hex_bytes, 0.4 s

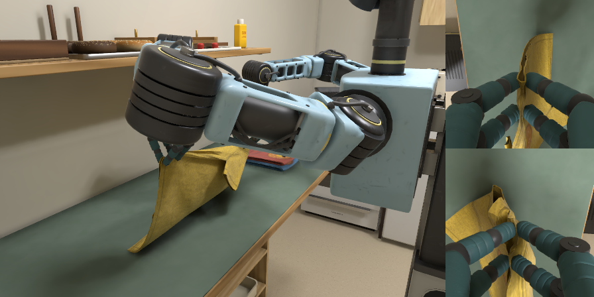R 76 319 1000, -10 99 6, 84 12 -53, 0, tips 18 -11 129, 19 4 131, -19 -2 128, -19 -17 129. L -116 247 692, -10 99 6, -84 -12 53, 0, tips 19 11 131, 19 -4 132, -19 -5 132, -19 10 132. Base. Camera 1315, 0 32 95, 100 1 0

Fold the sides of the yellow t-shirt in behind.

7FE87B66B84D8147FEFFF8008008008008008008008008008008008008007866687A9810803FFF800800800800800800800800800800800800800800800
